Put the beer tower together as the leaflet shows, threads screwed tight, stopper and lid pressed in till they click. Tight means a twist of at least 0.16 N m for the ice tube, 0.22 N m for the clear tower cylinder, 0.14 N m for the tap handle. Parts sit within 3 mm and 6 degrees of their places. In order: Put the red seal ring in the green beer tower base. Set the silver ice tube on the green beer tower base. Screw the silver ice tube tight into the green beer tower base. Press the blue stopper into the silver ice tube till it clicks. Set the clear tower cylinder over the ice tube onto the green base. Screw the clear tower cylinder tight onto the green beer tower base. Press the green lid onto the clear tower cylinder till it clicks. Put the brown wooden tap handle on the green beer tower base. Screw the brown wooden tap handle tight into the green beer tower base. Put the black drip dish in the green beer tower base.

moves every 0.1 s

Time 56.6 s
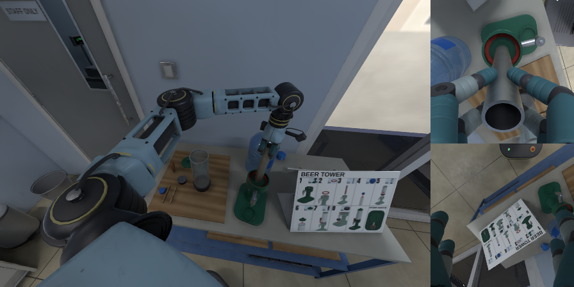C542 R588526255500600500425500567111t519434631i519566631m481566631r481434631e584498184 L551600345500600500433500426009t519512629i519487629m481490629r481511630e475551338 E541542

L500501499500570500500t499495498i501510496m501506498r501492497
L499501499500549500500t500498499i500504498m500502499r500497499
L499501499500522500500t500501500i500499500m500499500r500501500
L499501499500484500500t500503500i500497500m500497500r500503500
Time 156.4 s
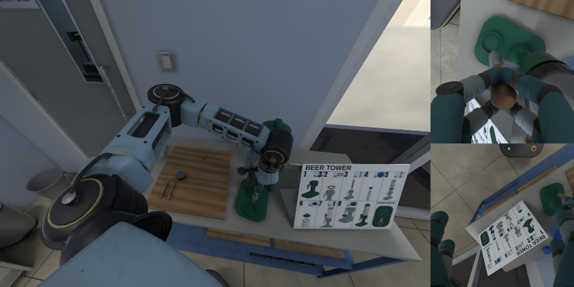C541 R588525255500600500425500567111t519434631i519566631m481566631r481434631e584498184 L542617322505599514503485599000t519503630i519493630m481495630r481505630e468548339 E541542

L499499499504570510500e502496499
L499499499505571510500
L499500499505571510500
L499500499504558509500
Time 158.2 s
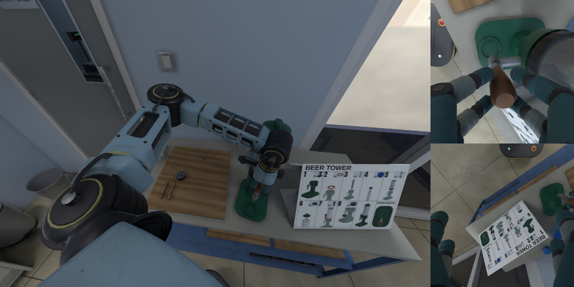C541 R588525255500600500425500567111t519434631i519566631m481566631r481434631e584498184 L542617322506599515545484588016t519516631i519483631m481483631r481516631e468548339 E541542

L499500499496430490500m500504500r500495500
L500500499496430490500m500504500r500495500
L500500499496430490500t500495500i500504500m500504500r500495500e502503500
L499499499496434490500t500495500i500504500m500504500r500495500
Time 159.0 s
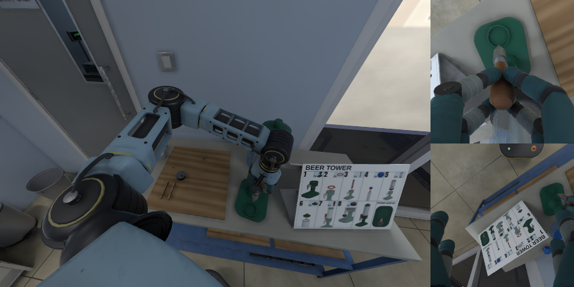C541 R588525255500600500425500567111t519434631i519566631m481566631r481434631e584498184 L542617322505599515422495562002t519509631i519491631m481491631r481506631e469550339 E541542

L499500500501522503500t500494498i500507498m500506498r500493497
L499500500502545507500t500486494i500519491m500517491r500482490
L499500500504562509500t500483492i500523488m500521487r500478486e502494499
L499499499504569510500t499484491i500524486m500524485r500475484
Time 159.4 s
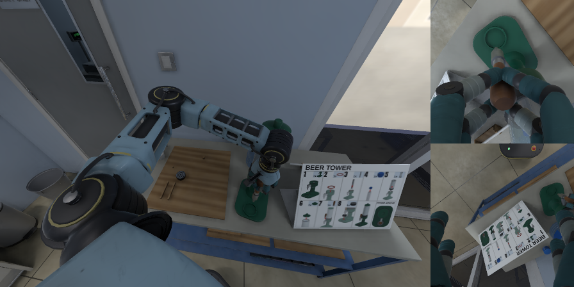C541 R588525255500600500425500567111t519434631i519566631m481566631r481434631e584498184 L542617322505599514444491583000t519505630i519494630m481493631r481504631e468549339 E541542

L499499499504570510500t499483490i500526483m500527483r500473481
L500499499504570510500t499481489i500529480m500529480r500470478
L500499499504571510500t500479487i500532477m500532477r500467475
L500499499505571510500r500468475e503497499
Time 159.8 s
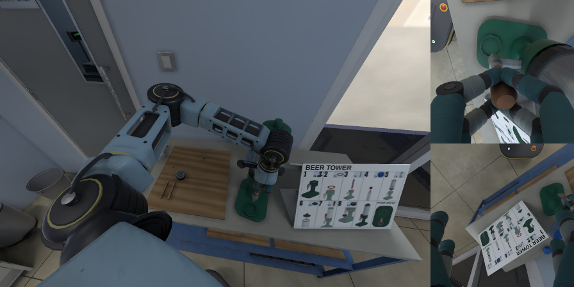C541 R588524255500600500425500567111t519434631i519566631m481566631r481434631e584498184 L542617322506599514534485593000t519504629i519494630m481494630r481503630e468548339 E541542

L500499499505571510500
L499500499504567510500t499480488i500531478m500531478r500468476
L499500499503547507500t499487492i500523485m500523485r500477484
L499499500502521503500t499501499i500505496m500505496r500496496
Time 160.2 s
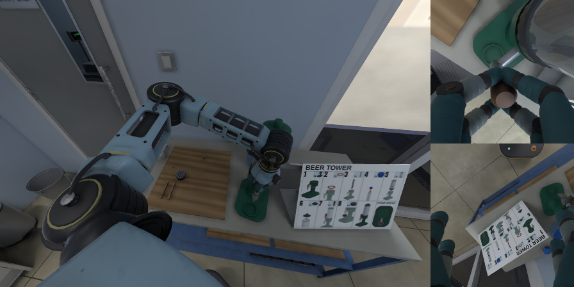C541 R588524255500600500425500567111t519434631i519566631m481566631r481434631e584498184 L542617322506599514590488543000t519504629i519494630m481494630r481503630e468547339 E541542

L499499499500485498500t499511502i500492501m500492501r500511501e503498499
L500499500498457494500t499512502i500490501m500490501r500512501
L500499500497439491500i500490502r500512502
L499500500496432490500t500505501i500493501r500508501
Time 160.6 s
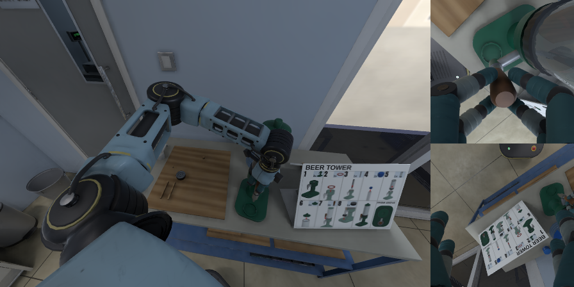C541 R588524255500600500425500567111t519434631i519566631m481566631r481434631e584498184 L542617322506599515570485570013t518515631i519486631m481486631r481514631e469547339 E541542

L499500499496430490500i500497500r500503500e502502500
L499500499496430490500t500495500i500505500m500504500r500495500
L499500499496430490500i500505500r500495500
L499500499496430489500t500494499r500495500
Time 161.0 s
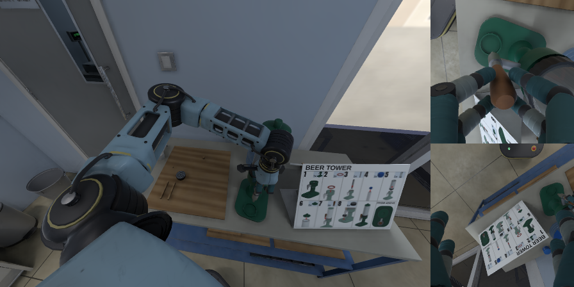C541 R588525255500600500425500567111t519434631i519566631m481566631r481434631e584498184 L542617322505599515505485599013t518514631i519485631m481485631r481515631e469548339 E541542

L499499499496430489500t500494500i500505500m500504500r500495500
L499499499496434490500t500495500i500505500m500504500r500495500e500502500
L499499499497453493500t500499500i500505500m500504500r500495500
L500500499498474496500t500502500i500505500m500504500r500495500
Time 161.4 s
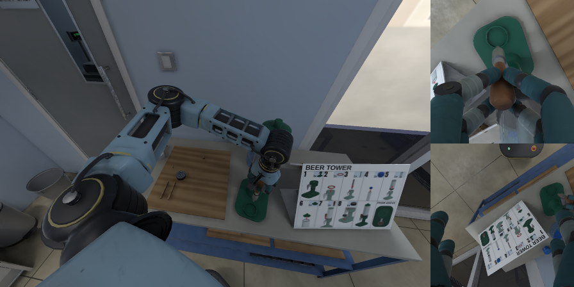C541 R588524255500600500425500567111t519434631i519566631m481566631r481434631e584498184 L542617322505599515427494568001t518508631i519491631m481490631r481509631e468549339 E541542

Lt500495498i500506498m500505498r500494498
L500500500500501500500t500485494i500518491m500518491r500482490
L499500500502522504500t500480490i500524485m500525485r500474484
L499499500503545507500i500524485r500475484
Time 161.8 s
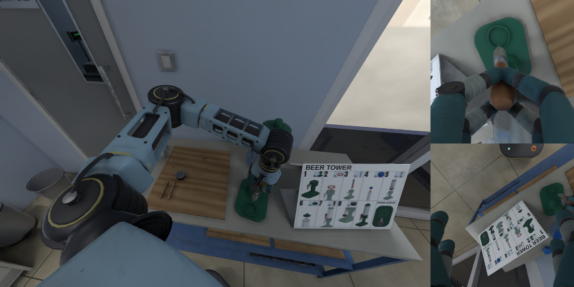C541 R588524255500600500425500567111t519434631i519566631m481566631r481434631e584498184 L542617322505599514426494567000t519505630i519494631m481494630r481505630e468549339 E541542

L499499500504562509500t500484491
L499499500504569510500t500482490i500527482m500525484r500474483e502494499
L499499500504570510500t500480488i500530479m500528481r500471480
L499499499504571510500t499478486i500533475m500530478r500468476
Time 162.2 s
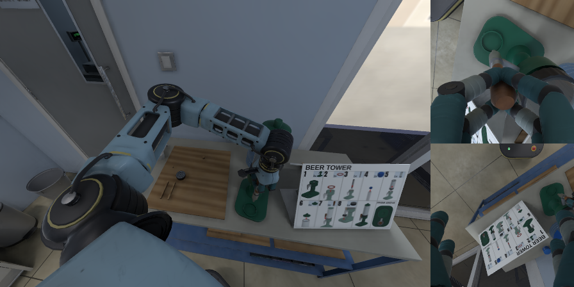C541 R588524255500600500425500567111t519434631i519566631m481566631r481434631e584498184 L542617322505599515493486599000t519504630i519494631m481495629r481505630e469548339 E541542

L500500499504571510500
L499500499504571510500m500530478
L499500499505570510500
L499499499505567510500e502495499
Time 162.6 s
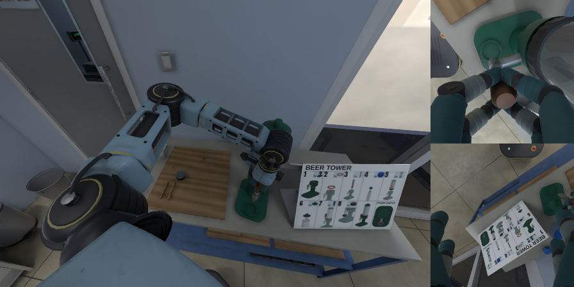C541 R588524255500600500425500567111t519434631i519566631m481566631r481434631e584498184 L542617322506599514569485571000t519504630i519494631m481495629r481505630e468548339 E541542

L499500499503548507500
hold
hold
Lt500484490i500526482m500523485r500475483
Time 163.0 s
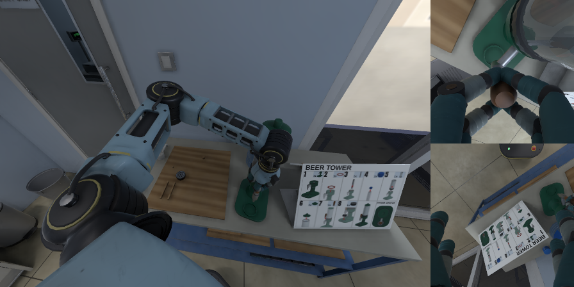C541 R588524255500600500425500567111t519434631i519566631m481566631r481434631e584498184 L542617322506599514593489536000t519504630i519494631m481495629r481505630e468547339 E541542

L499499499501500500500t500485492i500524485m500521487r500477485
Lt500483490i500527482m500524484r500474482
Lt499485492i500524485m500522487r500477485
Lt499496497i500511493m500509495r500489494
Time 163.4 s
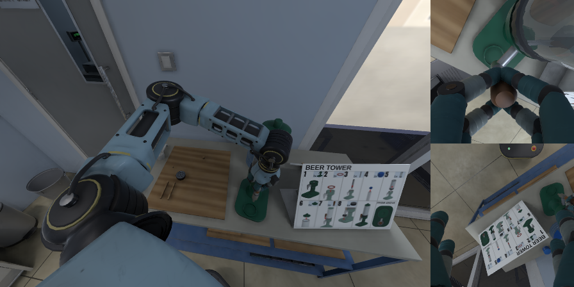C541 R588524255500600500425500567111t519434631i519566631m481566631r481434631e584498184 L542617322506599515593489536000t519504630i519494631m481495629r481505630e468546339 E541542

L500500500500487499500t499508500i500496499m500495500r500505499
L500500500498465495500t499512501i500490500m500489502r500511501
L500500500497445492500i500490501
L499499499496435490500t500507501i500491501m500490502r500509501e501503500
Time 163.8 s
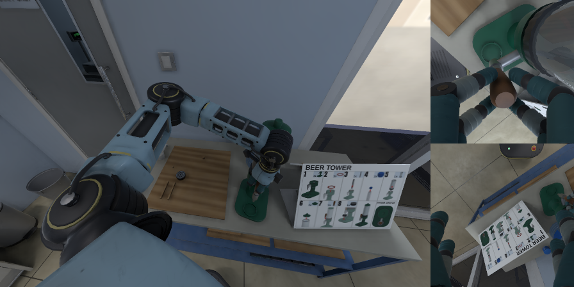C541 R588524255500600500425500567111t519434631i519566631m481566631r481434631e584498184 L542617322506599515570485570013t518515631i519486631m481486631r481514631e468547339 E541542

L499499499496431490500m500495501r500504501
L499499499496430490500t500501500i500498500m500498500
L499500499496430490500t500496500i500504500m500505500r500495500
L499500499496430490500m500505500e501502500
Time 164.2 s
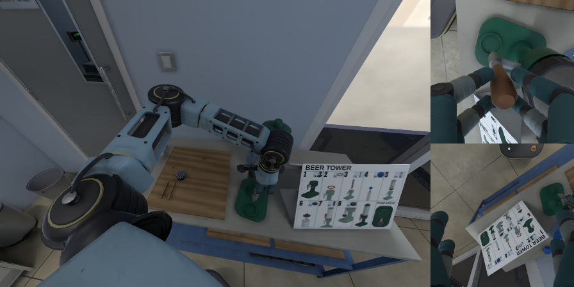C541 R588525255500600500425500567111t519434631i519566631m481566631r481434631e584498184 L542617322505599515494485599014t518515631i519484631m481485631r481515631e469549339 E541542

L499500500496430490500t500496500m500505500r500494500
L499499500496430490500t500496500i500504500m500505500r500495500
L499499499497443492500t500496500i500504500m500505500r500495500
L499499499498464495500t500496500i500504500m500505500r500495500
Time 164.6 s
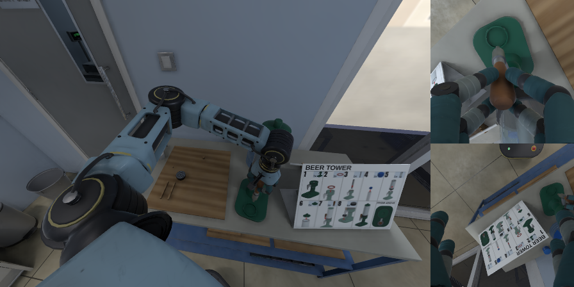C541 R588525255500600500425500567111t519434631i519566631m481566631r481434631e584498184 L542617322505599515427493568005t518510631i519489631m481491631r481509631e468549339 E541542

Lt500496500i500504500m500505500r500495500
L499500499500495499500t500501500i500502500m500500499r500500499
L499500499501511501500t500491496i500513494m500514493r500486493
L499500499502534505500t500482490i500526484m500527483r500473483e500496500
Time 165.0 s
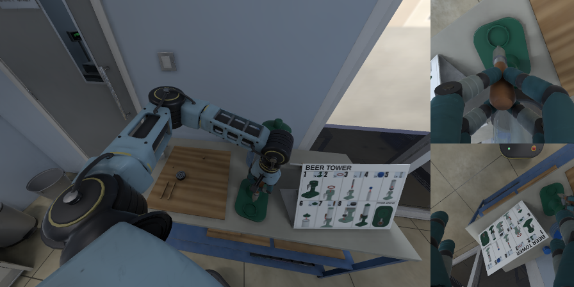C541 R588525255500600500425500567111t519434631i519566631m481566631r481434631e584498184 L542617322505599515426494567000t519507630i519493630m481494630r481506631e468550339 E541542

L500500499503555508500t500476486i500534476m500535475r500465475
L499499499504566510500m500533476
L499499500504570510500t500481488i500531478
L499499500504570510500e501495499
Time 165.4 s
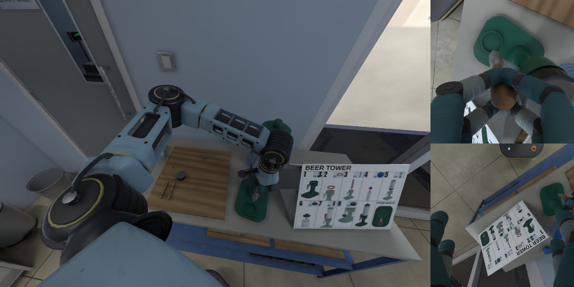C541 R588525255500600500425500567111t519434631i519566631m481566631r481434631e584498184 L542617322505599515493486599000t519504629i519494629m481495630r481505630e469549339 E541542

L499499500504570510500
L499500499504570510500
L499500499504571511500
L499500499505571511500
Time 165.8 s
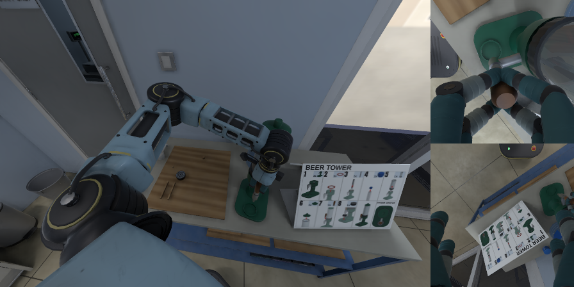C541 R588524255500600500425500567111t519434631i519566631m481566631r481434631e584498184 L542617322506599515561485578000t519504628i519494629m481495630r481505630e468547339 E541542

L499499500504558509500t499484490i500528481m500529480r500470479e503496499
L499499500503536505500t499494496i500514491m500514491r500485490
L499499500501503500500t499507501i500496500m500496499r500504499
L499500499499470495500t499512503i500490502m500489502r500511501
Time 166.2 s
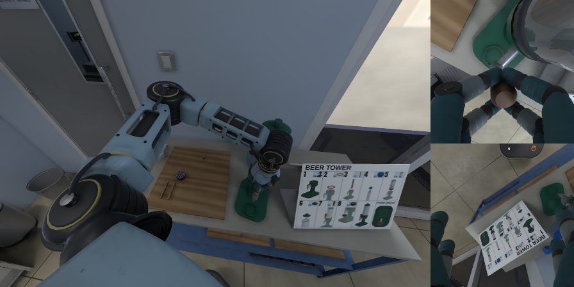C541 R588525255500600500425500567111t519434631i519566631m481566631r481434631e584498184 L542617322506599515590488542000t519507629i519493629m481494629r481507630e468547339 E541542

L500500499497446492500i500490502m500489502
L499500499496434491500t500508502i500490502m500490502r500509502e502502500
L499499500496431490500t500503501i500495501r500504501
L499499499496430490500i500498500m500498500
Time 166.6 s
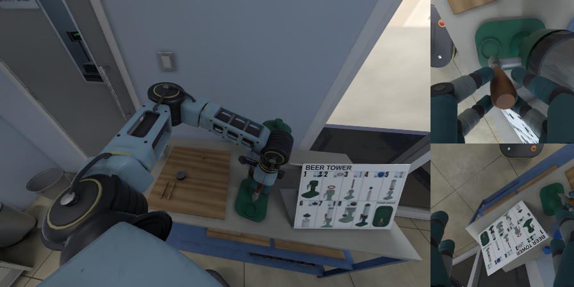C542 R588524255500600500425500567111t519434631i519566631m481566631r481434631e584498184 L542617322505599515535484592017t518517632i519483631m481483631r481516631e469547339 E541542

L499499499496430490500t500494500i500505500m500505500r500495500
L500500499496430490500m500505500r500494500
L499500500496430490500t500493499i500505500m500505500e501502500
L499500500496430489500t500494500i500505500m500505500r500494500
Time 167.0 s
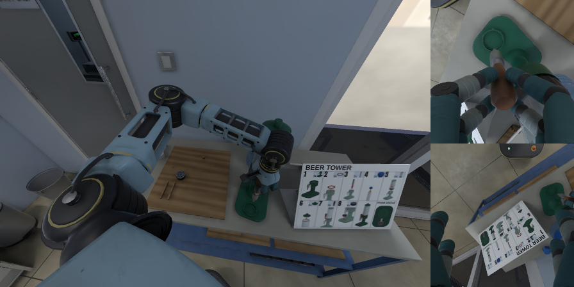C541 R588524255500600500425500567111t519434631i519566631m481566631r481434631e584498184 L542617322505599515455489588006t518510631i519488631m481488631r481511631e469549339 E541542

L499499499497442491500t500494500i500505500m500505500r500494500
L499499499498464494500t500499500i500505500m500505500r500494500
L500499499499484498500i500505500m500505500
Lt500493497i500507497m500507497r500493496
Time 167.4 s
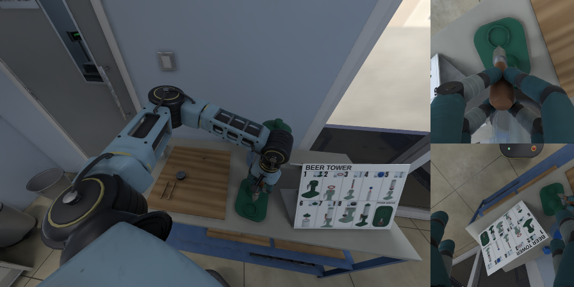C541 R588524255500600500425500567111t519434631i519566631m481566631r481434631e584498184 L542617322505599514422495562001t519509632i519492632m481492632r481507632e469549339 E541542

L500500499501511502500t500484492i500520488m500521488r500479487
L499500500502534505500t500476486i500531478m500532478r500469477
L499500500503555508500t500476485i500533475m500534475r500468475
L499499500504566509500i500532476e502496499
